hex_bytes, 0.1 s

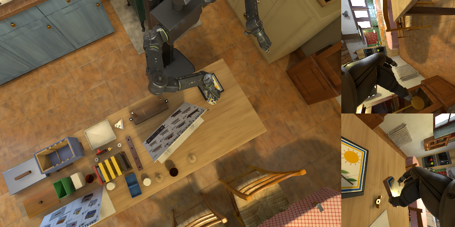R 277 1232 316, -10 90 -42, 97 0 -25, 25, tips 13 14 104, 13 66 105, 6 38 53, -9 35 47, -18 35 43. L 657 1212 684, 76 64 11, -14 0 99, 54, tips 12 7 104, 12 -85 105, 5 -36 62, -8 -34 55, -18 -33 50. Base. Camera 2203, 0 98 17, 100 0 0

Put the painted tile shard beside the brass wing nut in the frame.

8687C97D47A1800736E25800800800800800800800800800800800800800800800800800800800800800535800800800800800800800800800800800800800800800800800800
